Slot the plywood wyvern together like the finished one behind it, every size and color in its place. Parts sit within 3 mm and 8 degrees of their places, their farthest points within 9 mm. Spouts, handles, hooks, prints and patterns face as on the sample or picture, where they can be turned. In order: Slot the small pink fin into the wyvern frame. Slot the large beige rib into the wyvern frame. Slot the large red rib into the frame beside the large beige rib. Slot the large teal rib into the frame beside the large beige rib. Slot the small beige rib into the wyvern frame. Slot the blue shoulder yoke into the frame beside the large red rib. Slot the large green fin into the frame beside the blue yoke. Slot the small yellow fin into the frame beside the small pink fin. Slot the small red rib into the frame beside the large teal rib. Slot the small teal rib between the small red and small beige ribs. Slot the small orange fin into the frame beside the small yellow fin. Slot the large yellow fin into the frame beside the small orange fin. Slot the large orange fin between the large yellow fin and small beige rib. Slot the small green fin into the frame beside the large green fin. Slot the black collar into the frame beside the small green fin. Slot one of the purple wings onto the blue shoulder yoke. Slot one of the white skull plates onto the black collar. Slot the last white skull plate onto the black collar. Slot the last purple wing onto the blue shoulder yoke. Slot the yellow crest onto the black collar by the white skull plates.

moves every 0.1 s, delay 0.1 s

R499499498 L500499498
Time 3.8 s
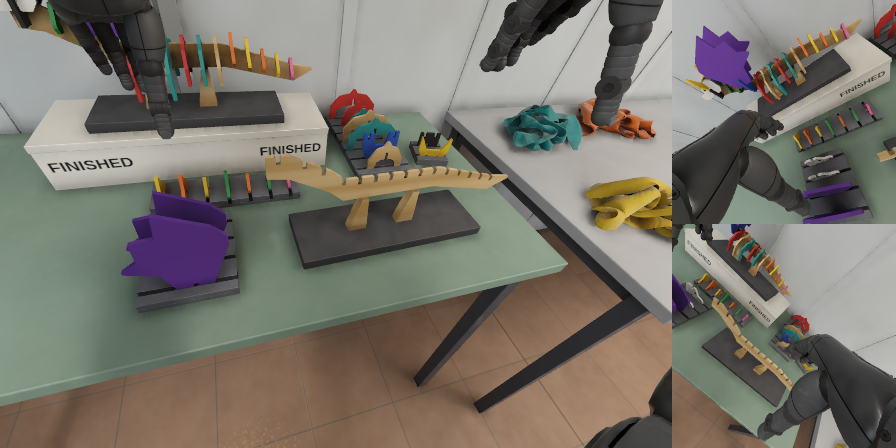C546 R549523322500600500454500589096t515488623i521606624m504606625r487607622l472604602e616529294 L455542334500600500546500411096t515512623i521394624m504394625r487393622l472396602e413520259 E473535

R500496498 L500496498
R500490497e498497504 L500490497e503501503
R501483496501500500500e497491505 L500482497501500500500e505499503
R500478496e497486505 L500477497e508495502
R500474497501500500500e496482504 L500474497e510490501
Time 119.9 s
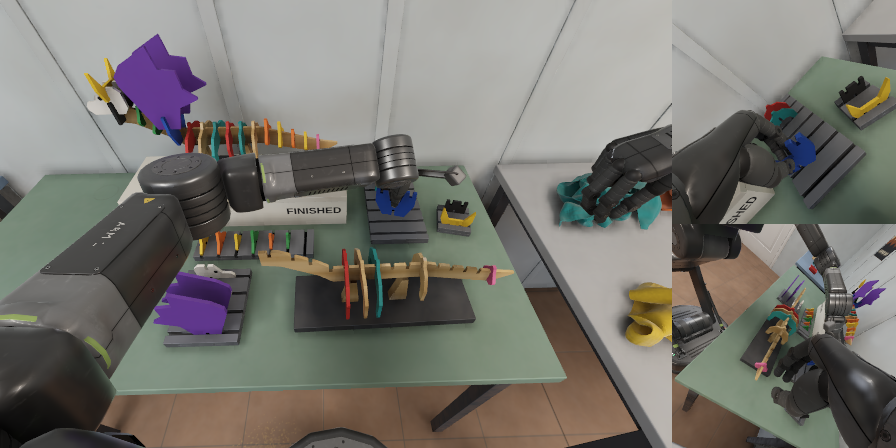C548 R601584332495600500400494494013t515533624i524561626m506561625r490540566l478539560e626543261 L530620374502600507470507405000t515461624i524446625m507445625r491460561l479461555e445570326 E514546

L480483473499520500500l500500498
L480484473499520500500r499499497l500500498
L479484473500519500500
L479484473500519499500l500499498
L479484473499520500500e465489492
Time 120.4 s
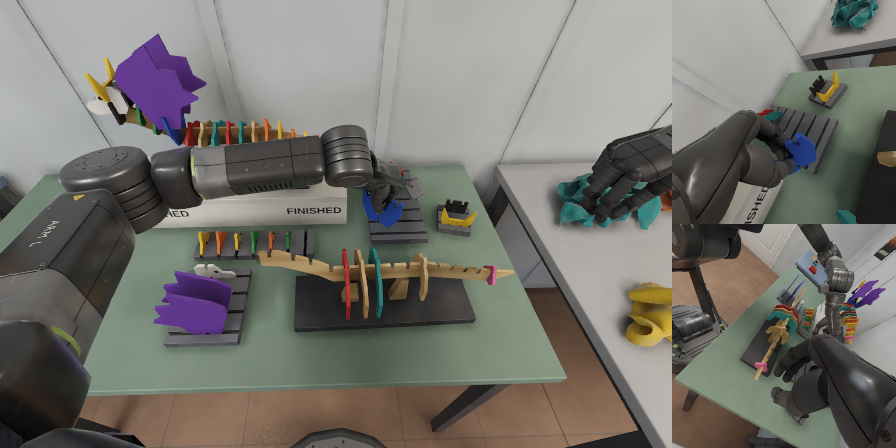C548 R601584332494600500400494494013t515533624i524561626m506561625r490540566l478539560e626543261 L520611360504600506439507421000t515461624i524446625m507445625r490459557l479460553e425567323 E514546

L479484473499520500500r500499499e470486492
L479484473499519500500
L479485473499519500500r500499499l500499499
L480484474500520500500
L480484473500520500500
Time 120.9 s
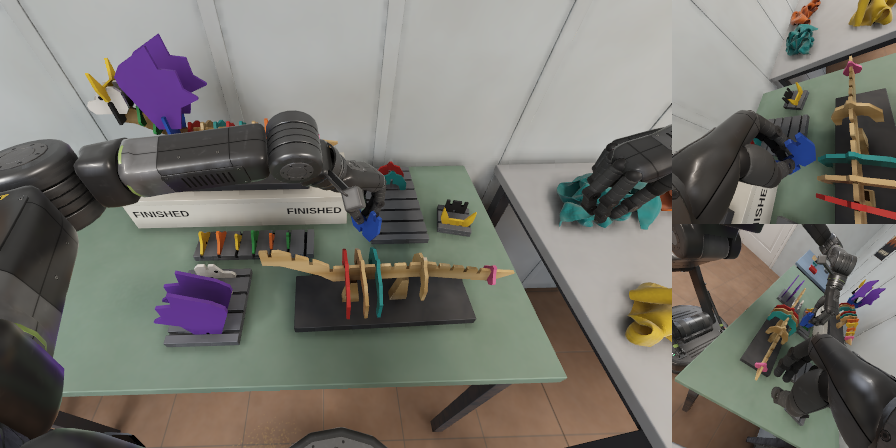C548 R601584332495600500400494494013t515533624i524561626m506561625r490540566l478539560e626543261 L510603346506600504415507448000t515461624i524446625m507445625r490458556l478459551e409561318 E514546

L480485473499519500500
L479486473499519500500
L479489473500519500500
L480496474500519500500
L483505477499517500500
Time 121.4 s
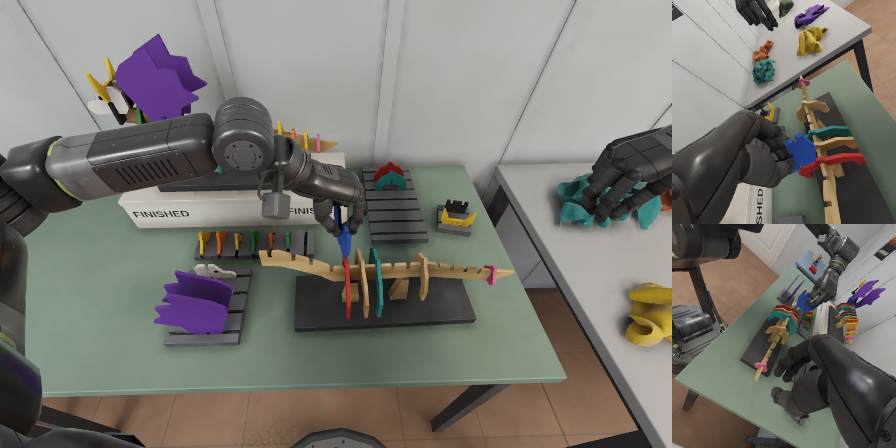C548 R601584332495600500400495494013t515533624i524561626m506561625r490540566l478539560e626543261 L500598332507600502402507480000t515461624i524446625m507445625r490458556l478459551e397559310 E514546

L489513485499513500500
L495516494500509500500
L498511499
hold
hold
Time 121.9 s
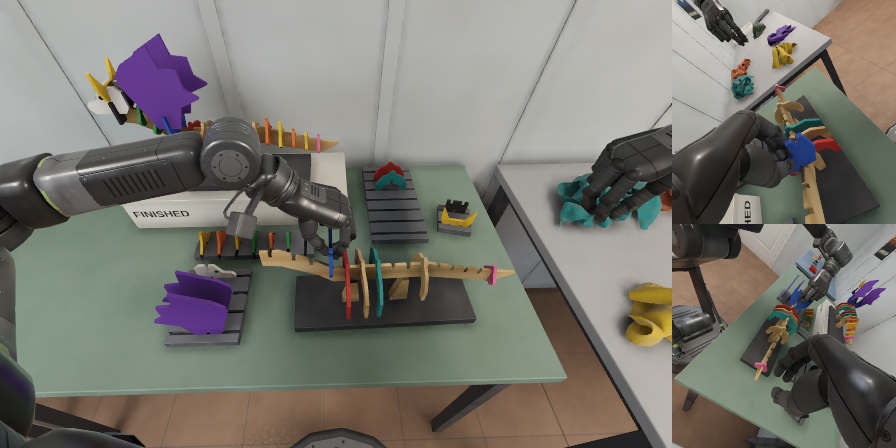C548 R601584332495600500400495494013t515533624i524561626m506561625r490540566l478539560e626543261 L497604328507600501400507494000t515461624i524446625m507445625r490458556l478459551e395562308 E514546

hold
hold
L500499499
L501499499
hold
hold
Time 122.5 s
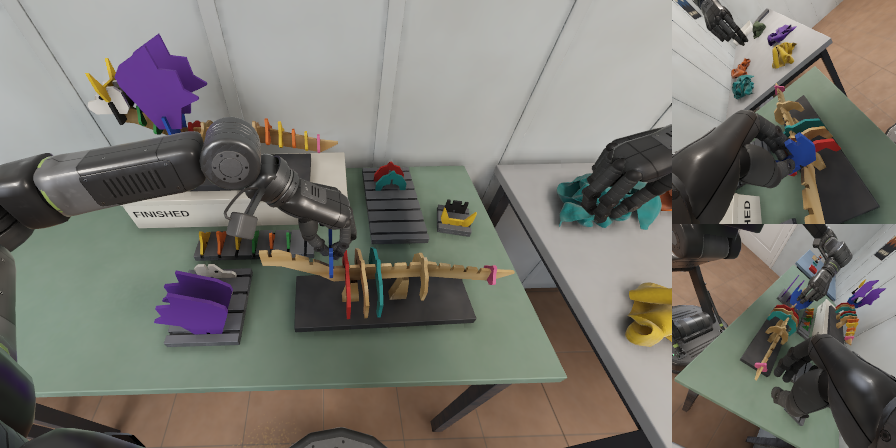C548 R602584332495600500400495494013t515533624i524561626m506561625r490540566l478539560e626543261 L498604328507600501400507494000t515461624i524446625m507445625r490458556l478459551e395562308 E514546

Lm498512493r500499500
hold
hold
L499500499
L499500499500499499500
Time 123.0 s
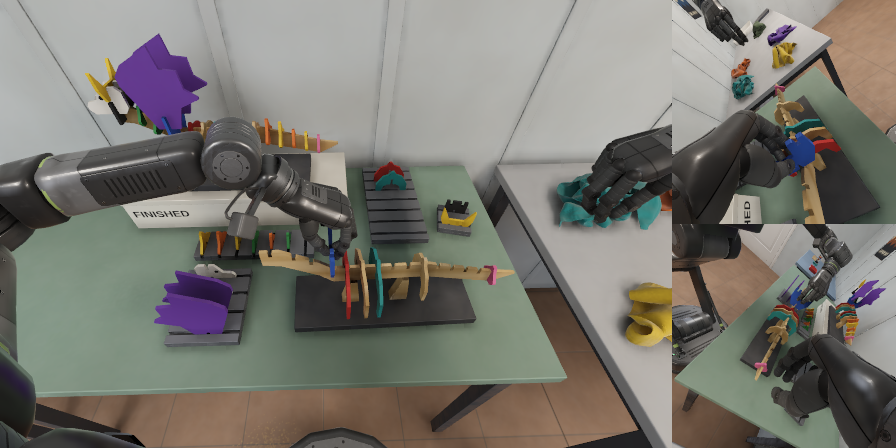C548 R601584332495600500400495494013t515533624i524561626m506561625r490540566l478539560e626543261 L498604328507600501400507494000t515461624i524446625m505446624r490457556l478459551e395562308 E514546

L499502499e499498499
L499504499
L499505499
L499505499
L499505499
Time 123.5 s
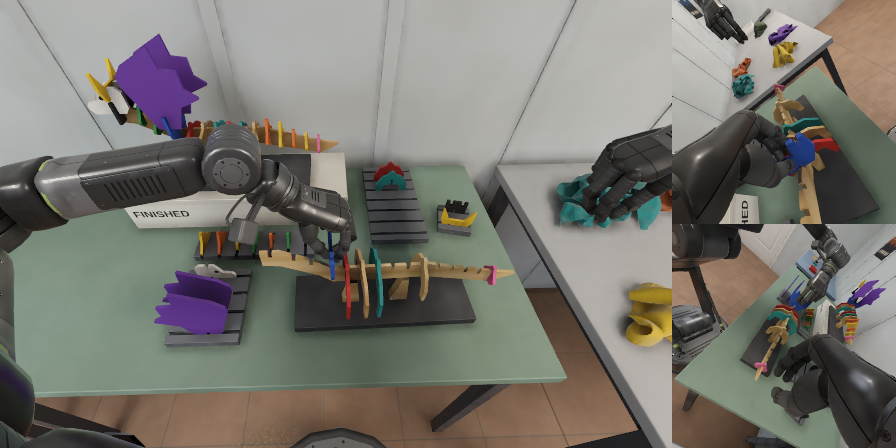C548 R602584332495600500400495494013t515533624i524561626m506561625r490540566l478539560e626543261 L497606328508600501401508493000t515461624i524446625m505446624r490457556l478459551e395562308 E514546

L499505499
L499507499
L499507499
L499509499
L499509499t502478491m501510495
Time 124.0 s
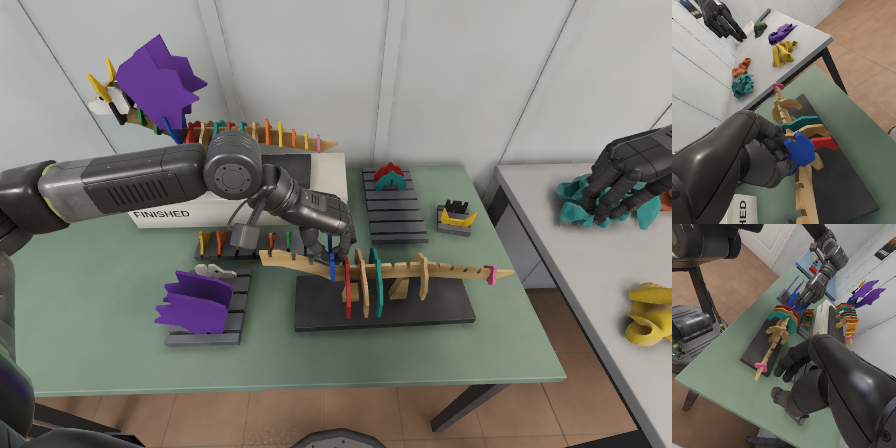C548 R602584332495600500400495494013t515533624i524561626m506561625r490540566l478539560e626543262 L497608328508600501401508493000t515461624i524446625m505446624r490457556l478459551e395563308 E514546

L499509499
L499509499
hold
L499505499
hold
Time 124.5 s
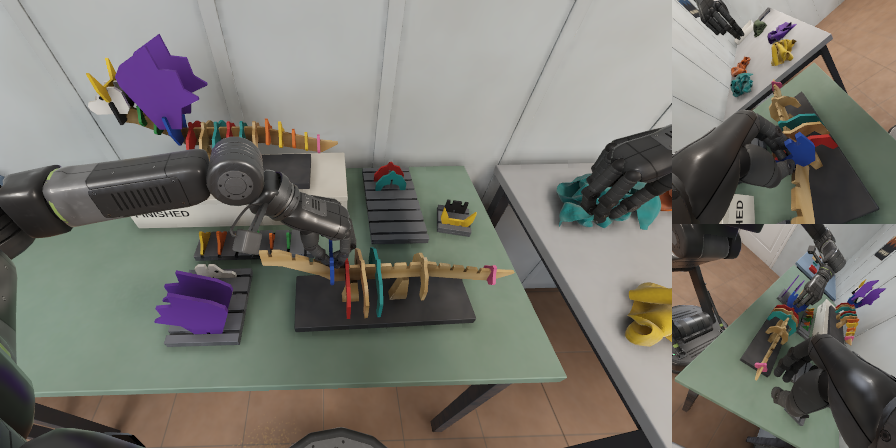C548 R602584332495600500400495494013t515533624i524561626m506561625r490540566l478539560e626543262 L498610328508600501401508493000t515461624i524446625m507446624r490457556l478459551e395564308 E514546

hold
L499501499t501488496i498506498m499505498
L499499499t500499500i500501500m500501500
Lt500501500i500499500m500499500
Lt500502500i500499500m500499500
L499499499t500502499i500498499m500498499
L499497499t500503500i500497500m500497500
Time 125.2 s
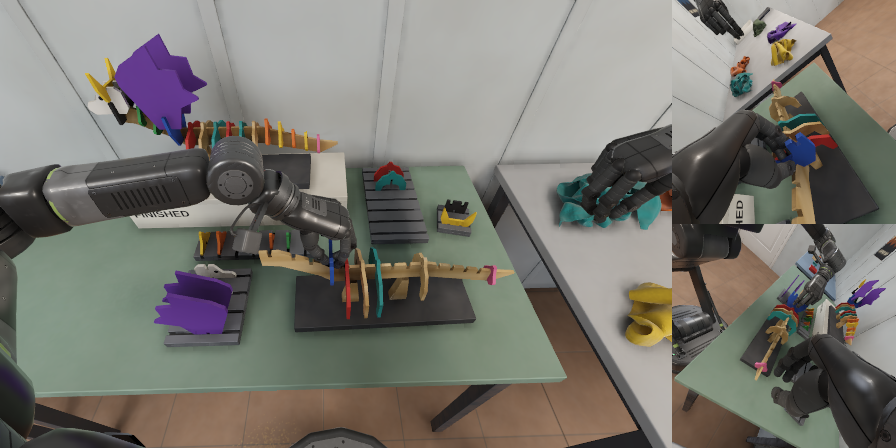C548 R601584332495600500400495494013t515533624i524561626m506561625r490540566l478539560e626543261 L497610328508600501401508493005t515463624i525444625m507444625r490457556l478459551e395564308 E514546

L499493499t500503500i500497500
L499489499i500497500m500498500r500500501l500500501
L502487499500501501500m500498500r500501502l500501503
L505488499r500502506
L508492499500501501500i499499500r500501504l501502505
